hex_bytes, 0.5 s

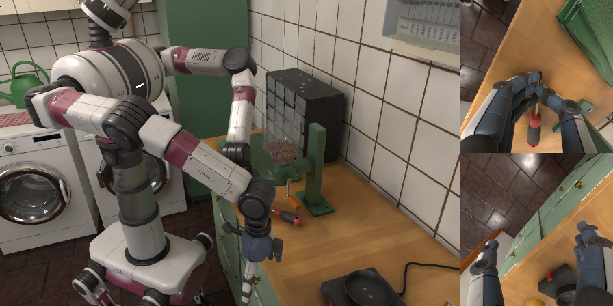R 33 676 586, 0 100 0, 47 0 88, 126, tips 0 -75 145, 23 74 147, 0 74 147, -23 74 147. L 51 740 956, 26 95 18, 64 -31 70, 0, tips 0 7 145, 23 -3 146, 0 -7 147, -23 -2 146. Camera 1640, -3 49 87, 100 6 0

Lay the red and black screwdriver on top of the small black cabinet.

8008008008008008000008008008008008008008008008008008008007ED7767DA8908466D6FFB8007E77F380080D7F98008117FB80081C7FA
